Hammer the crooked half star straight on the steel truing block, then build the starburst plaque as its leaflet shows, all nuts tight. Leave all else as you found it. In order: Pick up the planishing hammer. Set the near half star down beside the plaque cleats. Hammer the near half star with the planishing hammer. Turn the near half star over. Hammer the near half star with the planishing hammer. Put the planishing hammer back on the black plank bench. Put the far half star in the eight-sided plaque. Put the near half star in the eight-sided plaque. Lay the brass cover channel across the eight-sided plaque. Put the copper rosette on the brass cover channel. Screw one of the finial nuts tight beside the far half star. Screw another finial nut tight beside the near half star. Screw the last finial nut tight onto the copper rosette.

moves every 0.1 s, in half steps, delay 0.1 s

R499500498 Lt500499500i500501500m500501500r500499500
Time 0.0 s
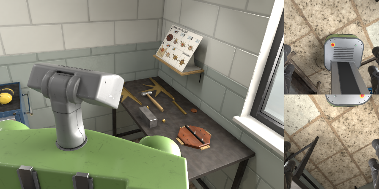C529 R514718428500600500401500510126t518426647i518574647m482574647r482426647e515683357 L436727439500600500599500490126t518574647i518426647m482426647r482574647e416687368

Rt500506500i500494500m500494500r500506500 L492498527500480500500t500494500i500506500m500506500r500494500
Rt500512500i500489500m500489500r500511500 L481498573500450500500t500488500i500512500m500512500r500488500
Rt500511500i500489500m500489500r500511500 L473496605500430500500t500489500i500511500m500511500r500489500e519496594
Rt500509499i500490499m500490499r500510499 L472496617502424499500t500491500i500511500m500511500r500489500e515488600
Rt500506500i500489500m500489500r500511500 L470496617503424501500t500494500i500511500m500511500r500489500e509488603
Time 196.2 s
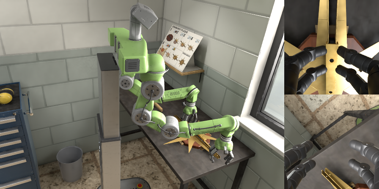C529 R620734499500600500401500515057t519463647i518537647m482537646r482463646e544685503 L593742594504600495590499544014t518515645i518485646m482485646r482515646e514690600

L498508501
L497508499i500519492m500522489r500480491
L497508499
L496508502
L496508502
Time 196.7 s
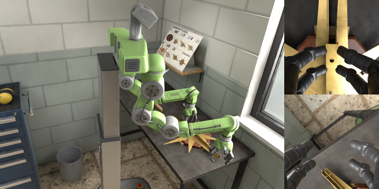C529 R620734499500600500401500515057t519463647i518537647m482537646r482463646e544685503 L593744594503600495590499544014t518515645i518485646m482485646r482515646e514691600

L498508501
L498508501
L498508501
L498508501
L498508501
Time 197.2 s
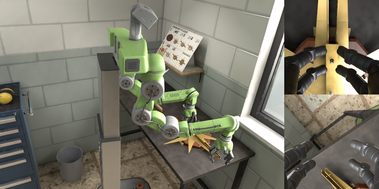C529 R620734499500600500401500515057t519463647i518537647m482537646r482463646e544685503 L593747594503600495590499544014t518515645i518485646m482485646r482515646e514692600

L498506501
L498506501
L498504501
hold
hold
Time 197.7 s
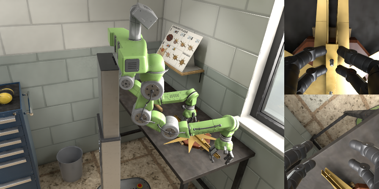C529 R619734498500600500401500515057t519463647i518537647m482537646r482463646e544685503 L593748594504600495590499544014t519515645i518485646m482485645r482515646e514692600

L498498501
hold
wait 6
Li500518493m500520490
L498498501500500500500t500494497i500509497m500510496r500490496
Lt500501500i500501500m500500501r500500501
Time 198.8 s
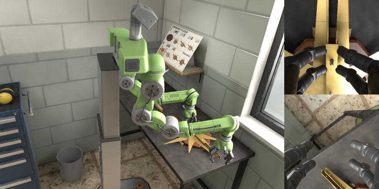C529 R620734499500600500401500515057t519463647i518537647m482537646r482463646e544685503 L593748594504600495590499544014t519515645i518485646m482485645r482515646e514692600

Li500499500m500499500r500501500
Lt500501500i500499500m500499500r500501500
Lt500502500i500498500m500499499r500502499
Lt500503500i500497500m500497500r500503500
Lt500509500i500491500m500491500r500509500
hold
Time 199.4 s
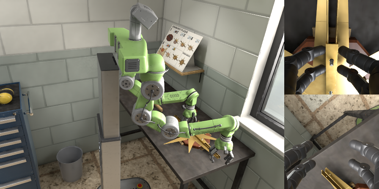C529 R620734499500600500401500515057t519463647i518537647m482537646r482463646e544685503 L593748594503600495590499544021t519518646i518482646m482482646r482518646e514692600

Lt500506501r500506500
Lm500497500r500503500
hold
Li500499500
L497488499
L497470499
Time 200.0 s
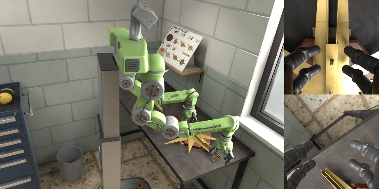C529 R620734499500600500401500515057t519463647i518537647m482537646r482463646e544685503 L593748594503600495590499544038t519527647i518474646m482473646r482527646e514692600

R496498491500502500500 L494454501
R493498475500504500500 L486450504
R491498463499506498500 L468452507501490502500
R491498458499508498500 L448458511504474505500
R491500458500508500500 L430462515507464506500
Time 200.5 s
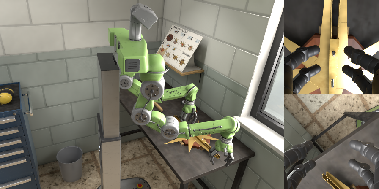C529 R619734494500600500402500517057t519463647i518537647m482537646r482463646e543685502 L590738595504600495589499546038t519527647i518473646m482473646r482527646e511689600

R489500459500508500500 L420464517505460507500
R492500471500506500500 L438474513504470505500
R494498487 L468488507
L493498503502496504500
R500500500
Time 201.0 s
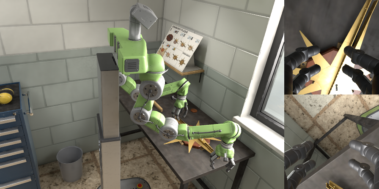C529 R617734486500600501403500523057t519463647i518537647m482537646r482463646e543685500 L575730598502600500574499568038t519527647i518473646m482473646r482527646e500687601

hold
L497500499
hold
hold
R496496500
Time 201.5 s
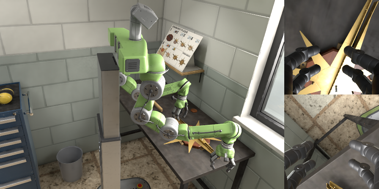C529 R617734486500600501403500523057t519463647i518537647m482537646r482463646e543685500 L575730598500600500573500568038t519527647i518473646m482473646r482527646e500687601

hold
R496498502
hold
hold
B500501501
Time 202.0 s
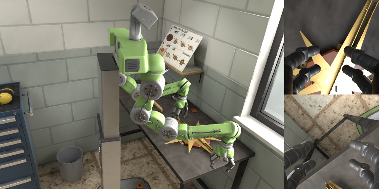C529 R617734486500600501403500523057t519463647i518537647m482537646r482463646e542685500 L575731598500600500573500568038t519527647i518473646m482473646r482527646e500687601

B502504507
B505510518
B509517532
B512524544
B515530554
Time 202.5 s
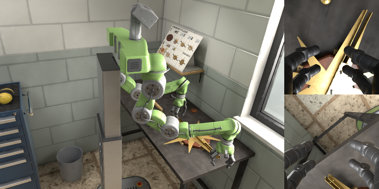C529 R619734492500600501402500520057t519463647i518537647m482537646r482463646e546685507 L574730603500600501571499571038t519527647i518473646m482473646r482527646e499687605

B517536563
B519540571
B520542576
B520544579
B520544579
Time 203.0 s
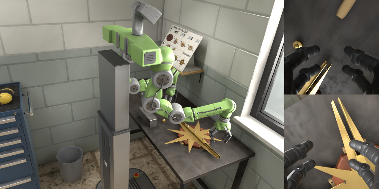C529 R632734550500600501400500495057t519463647i518537647m482537646r482463646e556685543 L560731646500600500551500586038t519527647i518473646m482473646r482527646e488687628

B520544579
B519542575
B518538568
B516533560
B514528551
